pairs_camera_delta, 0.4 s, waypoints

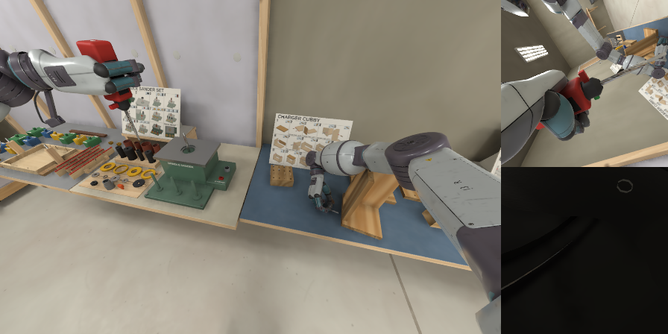R 360 198 769, 48 88 -3, -77 40 -49, 0, tips 24 45 133, 28 66 136, 8 56 79. L -260 -230 403, 56 -52 64, -82 -28 50, 0, tips 13 -57 141, 27 -38 131, 8 -44 97. Base. Head -11 41. Camera 1442, 0 -76 -66

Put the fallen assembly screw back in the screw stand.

R: position x=+2 y=-11 z=-9 rotation rx=-0.1 ry=+0.0 rz=+0.0 thumb thumb_x=+1 thumb_y=+5 thumb_z=-2 index index_x=+0 index_y=-4 index_z=-2 middle middle_x=+0 middle_y=+0 middle_z=+0 | L: position x=+0 y=+0 z=+0 rotation rx=-0.2 ry=-0.2 rz=+0.2 thumb thumb_x=+4 thumb_y=-18 thumb_z=-8 index index_x=-1 index_y=+3 index_z=-3 middle middle_x=+0 middle_y=+5 middle_z=-5 | base forward=+0 left=+0 turn_left=+0.0
